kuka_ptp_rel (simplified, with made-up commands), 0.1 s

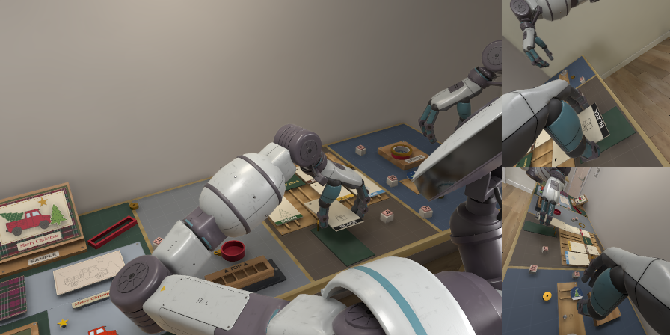R joints 125 74 -76 93 114 -74 -41, 728 -443 162, 0 0 -100, 51 86 0, 39, tips 22 28 153, 33 88 154, 9 88 154. L joints 104 34 -60 117 87 -76 -10, 614 -46 85, 1 0 -100, -7 100 0, 80, tips 22 -6 153, 34 -106 155, 9 -106 155. Torso joints 275. Base. Camera -238 490 819, 81 -29 -51, -37 -93 -5

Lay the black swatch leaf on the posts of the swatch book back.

R: GRIP(39.5)
L: PTP_REL {A1 -0.56, A2 0.38, A3 -0.19, A4 1.56, A5 -0.88, A6 0.27, A7 1.36}
L: GRIP(78.4)
